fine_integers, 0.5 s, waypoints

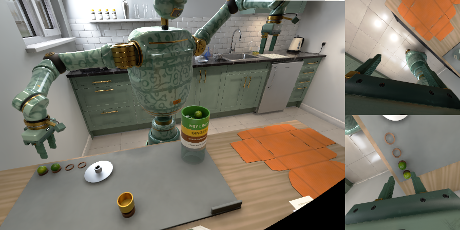R 114 -644 941, -9 -12 -99, 79 -61 0, 44. L 424 392 1232, 0 0 -100, 0 -100 0, 110. Base. Camera 781 -557 1366, -66 55 -51, 64 77 -2
11355,-64383,94093,27495,13535,-2023,4426,42358,39212,123213,-31388,-14,-33,11000,0,0,0

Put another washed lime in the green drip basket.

11095,-65025,87834,27654,12840,-2331,4426,42376,39227,123190,-31388,-14,-24,11000,2,8,1
